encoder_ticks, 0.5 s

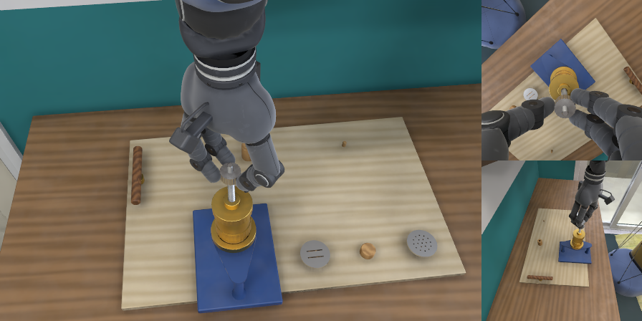R joints 129 23 -112 103 -77 32 142, 735 -52 1061, 0 -1 -100, 91 42 -1, 19, tips 0 -20 176, 15 21 178, -15 21 178. Torso joints 549. Camera 424 88 1551, 53 -26 -81, -46 -89 -1
3515,2306,771,3224,1175,2416,3668,19,0,-20,176,15,21,178,-15,21,178,549

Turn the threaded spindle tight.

3551,2292,716,3225,1226,2441,3111,29,0,-26,176,15,26,178,-15,25,178,549
